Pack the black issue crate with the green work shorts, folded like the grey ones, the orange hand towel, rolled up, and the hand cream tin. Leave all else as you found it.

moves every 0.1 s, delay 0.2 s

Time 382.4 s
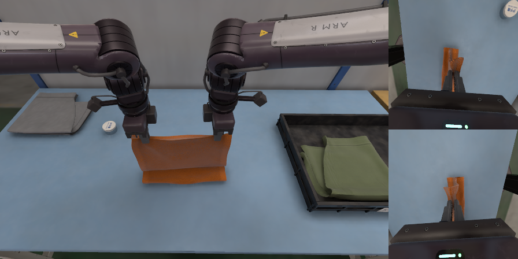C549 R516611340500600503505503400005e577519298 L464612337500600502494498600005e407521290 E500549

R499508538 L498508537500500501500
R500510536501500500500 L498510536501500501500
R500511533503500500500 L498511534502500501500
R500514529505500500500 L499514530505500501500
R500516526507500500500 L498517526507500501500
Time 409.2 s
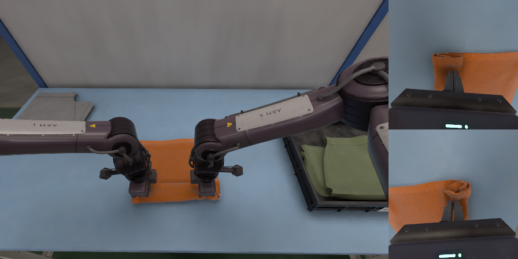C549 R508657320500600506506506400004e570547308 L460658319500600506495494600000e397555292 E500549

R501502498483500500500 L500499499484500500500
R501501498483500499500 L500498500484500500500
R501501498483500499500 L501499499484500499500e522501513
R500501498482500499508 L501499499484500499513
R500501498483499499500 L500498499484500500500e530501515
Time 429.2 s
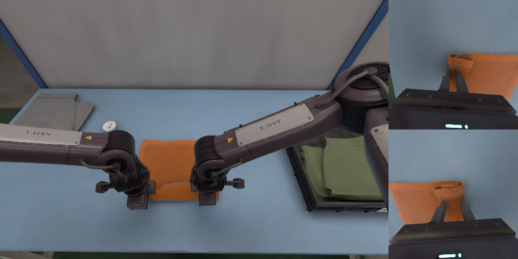C549 R508659318498596526506526404036e569549308 L460657312499599515495484599014e396553291 E500549

hold
hold
hold
hold
R502502498505500499497
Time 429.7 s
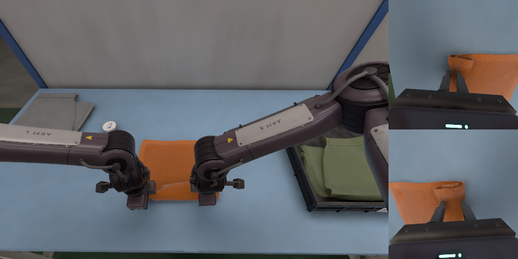C549 R508659318498596527505527404038e569549308 L460657312499599515495485599014e397553291 E500549

R502502497512500500500
R502501496515500500500e487505502
R503500496515500500500e483504502
R502500497515500500497
R502500496514500500500
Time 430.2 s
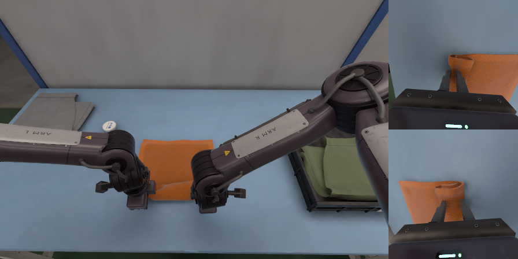C549 R508658317497590543505544410035e566549309 L460657312499599515495485599014e397553291 E500549

R501500496509500500497
R501502496
R502503497500500499497
R502504496
R501503496499500500497
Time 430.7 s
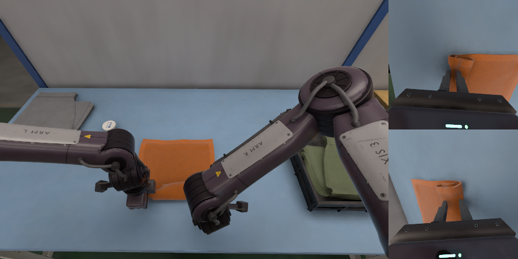C549 R508657316497581558505558419025e558552309 L460656312499599515495485599014e396553291 E500549

R502504496
R502504498494501499497
R502504498488501498500
R501504499486500499497
R501504500485500500500e518491498
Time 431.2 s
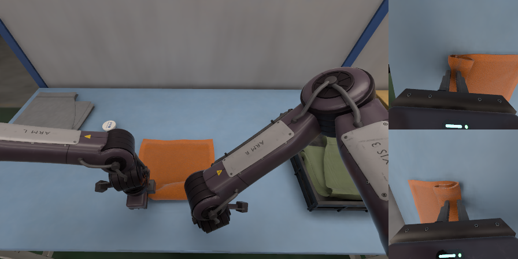C549 R508658315498585553504553416018e559552310 L460656312499599515495484599014e396553291 E500549

R501503500485500499500
R501503500485499499500
R501503500485500499500
R501502499483500499500
R501501499482500499503
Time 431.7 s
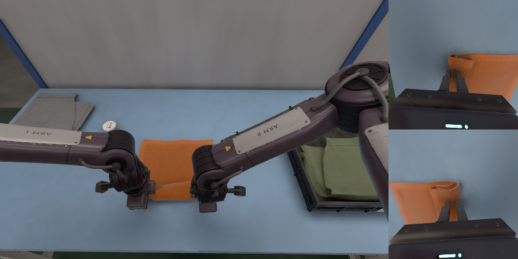C549 R508659315499596529505529405015e567549309 L460657312499599515495485599014e397553291 E500549

R501501499483500499500
R501500499483500499500
R501500499482500500500
R501499499482500500500e493503501
R501498500483500499497
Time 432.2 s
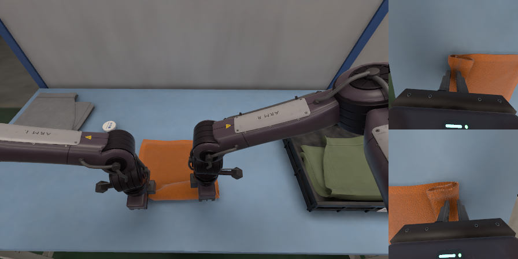C549 R508659315501600499505499400018e570549308 L460657312499599515495485599014e396553291 E500549

R501498500483500499500
R500499499483500499505
R500499499483500499500
R500498499483500500511
R500498497488500500500
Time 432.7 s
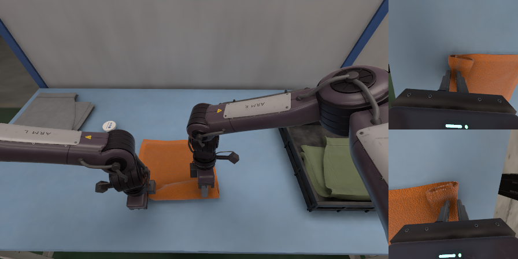C549 R508658316503595468505468405015e564551309 L460657312499599515495485599014e396553291 E500549

R501498496495500500518
R501499496498500500500
R501501496498500500507
R501500495497500500500
R501500496
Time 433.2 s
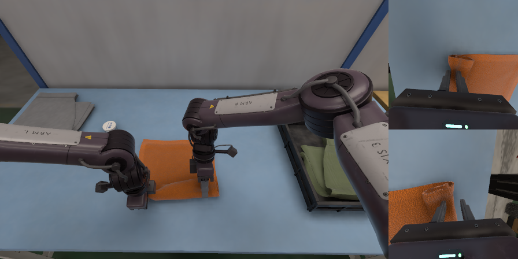C549 R508656315503589455505455411040e558553309 L460657312499599516495484599014e397553291 E500549

R501500495498500501500
R501500494
R502502494504500500500
R501503495511500500500
R501504496514500501500
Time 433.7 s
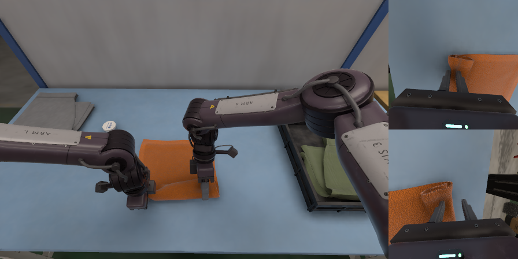C549 R508655313503589454505454411041e559553309 L460657311499599515495485599014e397553291 E500549

R501505497514500501500
R501505497514500501500e511494499
R501505498515500501497
R501505498515500501500
R501505498514500501500
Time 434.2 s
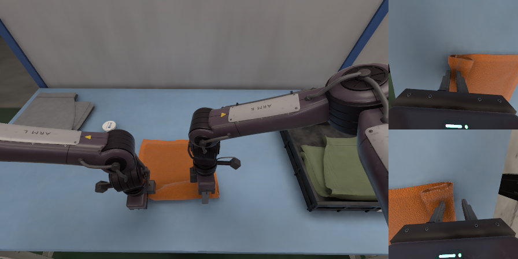C549 R508657313502598480505480402041e567550309 L460656311499599515495485599014e396553291 E500549

R501504499514500501500
R501504499514500501500
R501504499515500501500
R501504499514500501500
R501502499508500500500
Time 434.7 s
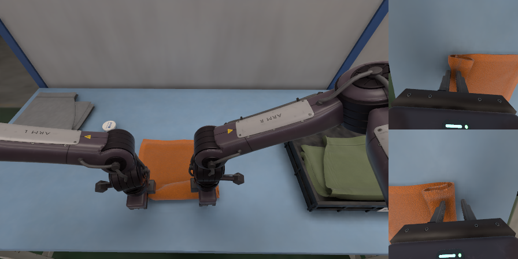C549 R508659313500600509506509401038e570549308 L460656312499599515495485599014e396553291 E500549

hold
hold
R500501500503500500497
R500501501506500501500
R500501502505500501500
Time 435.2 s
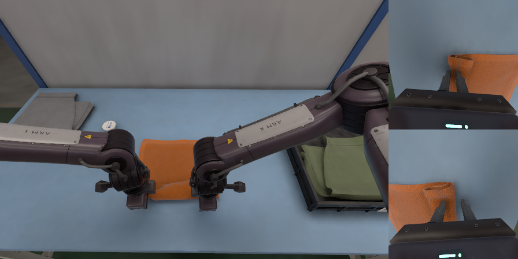C549 R508659313499598520505520402038e569549308 L460656312499599515495485599014e396553291 E500549

R501501502503500500497
R501501502503500500500
R501501501504500500497
R500501501505499500500
R500500501506499500497e493499502
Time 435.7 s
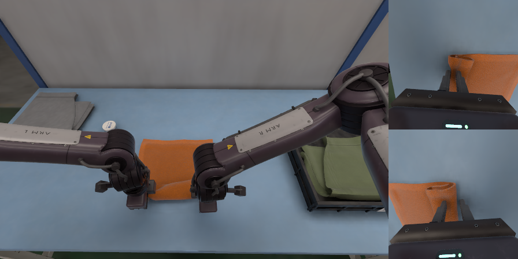C549 R508659314498596529505529405029e569550308 L460656312499599515495485599014e396553291 E500549

R501500502506500500500
R501501502507500500497
R500501502509500500500
R500500501509500500497
R500501502
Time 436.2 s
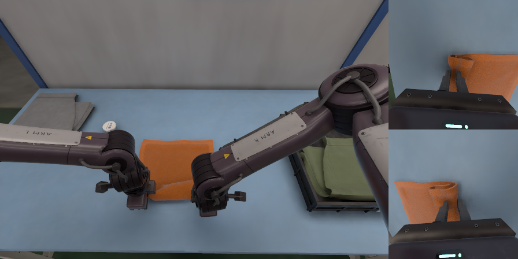C549 R508660315498591541505541409024e566550309 L460657312499599515495485599014e397553291 E500549

R501501501502500500497
hold
R501500500500500500497
hold
R501500499500500500497
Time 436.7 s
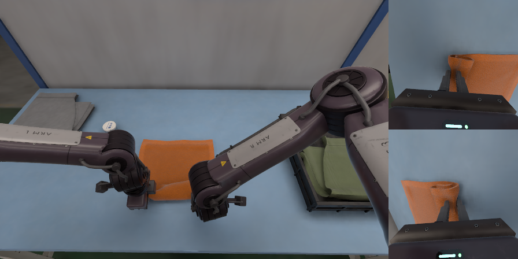C549 R508660316497588548505548412016e563552309 L460657312499599515495485599014e397553291 E500549

hold
R500501499500500500497
hold
hold
R501497497495500500500 L501498498
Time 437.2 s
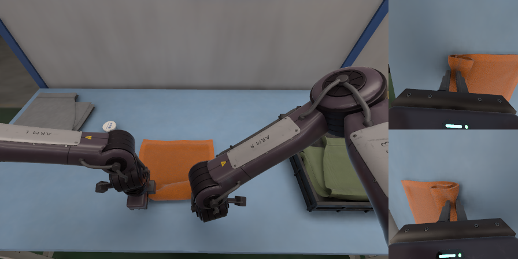C549 R508660316497588548505548412013e563552309 L460657312499599515495485599014e397553291 E500549

R501494496490500500500 L501497496499500500500
R501493495488500500497 L501496495
R501492494489500499500 L501496495
R501493493489500499497 L500496496
R501493494489500500500e509493498 L500495496
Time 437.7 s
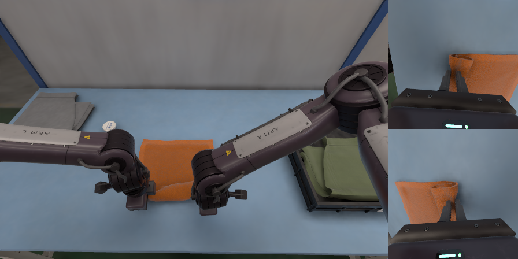C549 R508657315498593535505536407010e567549308 L460656310499599515495485599014e396553291 E500549

R501493494491500500500e507492498 L501495495498499500500
R501494494492500500500 L501496494495499500500
R501495493492500499500 L501496494495500500500
R501496493492500499500 L501495494495501499500
R500496493492500500500 L501495493494500499500
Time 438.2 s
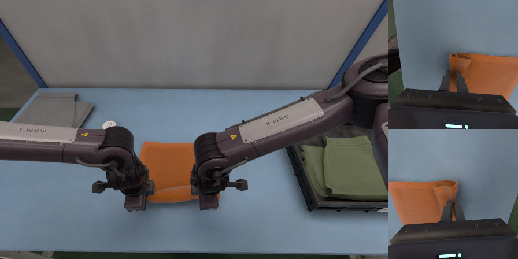C549 R508654312499598518505518402008e571545308 L460653308499599510494490599014e396552291 E500549

R501495493493500500500 L501496494494500500500
R502496493493500500500 L501496494495500500500
R501496493492500500500 L501495494495500500500
R500495493492500500500 L501495494495500500500
R500495493492500499500 L501496494495500500500
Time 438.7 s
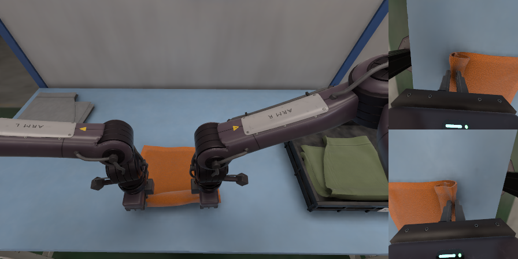C549 R509652308499600504506504400007e573545307 L460651305500600500494500600014e396551290 E500549

R501495493492500499500 L501496494494500500500
R501495493493500500500 L501496494495500500500
L501497496497500500500
hold
hold
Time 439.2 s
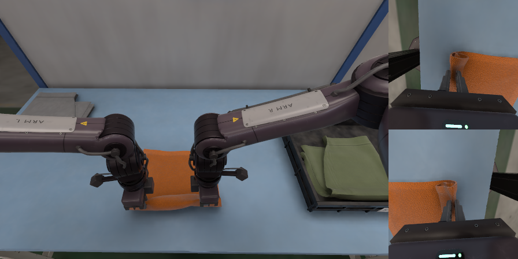C549 R509649305500599490506490401007e573545307 L461649302500600490494510599014e396550291 E500549

L500499499
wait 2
R501500502495500499500 L500500502496500500500
R500500506490500499500 L500500506492500499500
R500500508489500499500 L500501508490500499500
R500500508489500500500 L500501508489500499500e515498509
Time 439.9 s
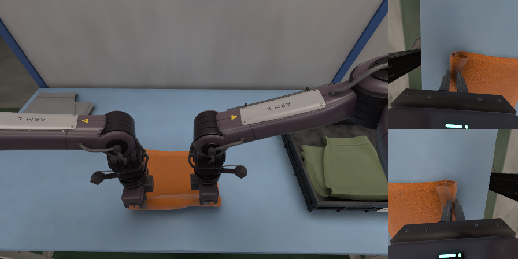C549 R509649306501599485505485401007e573545308 L460649303501599485494515599014e397550291 E500549

R500501508489500500500 L501500508489500500500e516494513
R501501507490500499500 L501500508490500500500e519492513
R501502507492500499500 L500502508491500500497
R500502509493500500500 L499502509493500500500
R501503509493500500500 L499503508494501500500
